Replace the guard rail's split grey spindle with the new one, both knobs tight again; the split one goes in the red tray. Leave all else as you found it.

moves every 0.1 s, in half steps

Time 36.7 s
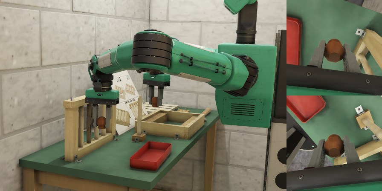C509 R514578657500600500425500566034e524519750 L465587592500600500403500524033e506513511

R504616501499490502500 L503596500
R502612501 L503594500
R502608501500498500500 L502586501e482530514
R503602502 L502572501e483526517
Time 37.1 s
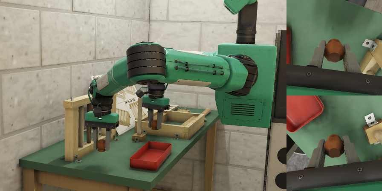C509 R515602657501600500422500562034e523534749 L465608592500600500403500524033e503521513

R503578502 L502552501e485516517
R504554501 L504534501e491514508
R503532500 L503520502
R502524501 L503516502
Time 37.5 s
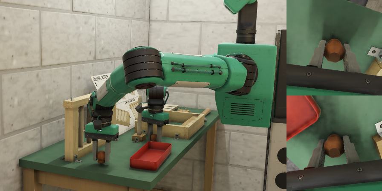C509 R515616657501600500421500562034e522541748 L465617592500600500403500524033e501524515

R500512503 L502510501
R502504501499500502516 L502502501500500500517
hold
R504498501500500500500
